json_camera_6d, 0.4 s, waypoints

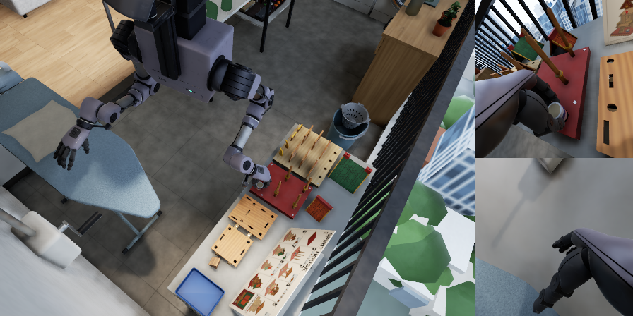R -656 3 1268, -32 73 60, -30 53 -80, 96, tips 15 -12 123, 26 105 124, 5 106 125, -16 106 122, -40 102 103. L 111 133 1502, -6 53 85, -99 4 -10, 25, tips 15 -24 124, 22 -64 126, 5 -64 125, -12 -42 56, -28 -40 51. Base. Camera 1381, 6 -52 -85
{"right": {"position": [-0.656, 0.003, 1.268], "rotation": [0.900, 0.433, -0.051, -0.299, 0.527, -0.795], "gripper": 0.096, "thumb": [0.015, -0.012, 0.123], "index": [0.026, 0.105, 0.124], "middle": [0.005, 0.106, 0.125], "ring": [-0.016, 0.106, 0.122], "little": [-0.040, 0.102, 0.103]}, "left": {"position": [0.111, 0.133, 1.502], "rotation": [0.090, 0.849, -0.521, -0.994, 0.045, -0.098], "gripper": 0.025, "thumb": [0.015, -0.024, 0.124], "index": [0.022, -0.064, 0.126], "middle": [0.005, -0.064, 0.125], "ring": [-0.012, -0.042, 0.056], "little": [-0.028, -0.040, 0.051]}, "base": [0.000, 0.000, 0.000]}

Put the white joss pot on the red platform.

{"right": {"position": [-0.656, 0.003, 1.268], "rotation": [0.900, 0.433, -0.051, -0.299, 0.528, -0.795], "gripper": 0.096, "thumb": [0.015, -0.012, 0.123], "index": [0.026, 0.105, 0.124], "middle": [0.005, 0.106, 0.125], "ring": [-0.016, 0.106, 0.122], "little": [-0.040, 0.102, 0.103]}, "left": {"position": [0.113, 0.134, 1.507], "rotation": [0.089, 0.837, -0.540, -0.995, 0.048, -0.090], "gripper": 0.010, "thumb": [0.017, -0.042, 0.119], "index": [0.021, -0.053, 0.123], "middle": [0.005, -0.057, 0.122], "ring": [-0.012, -0.042, 0.056], "little": [-0.027, -0.039, 0.052]}, "base": [0.000, 0.000, 0.000]}
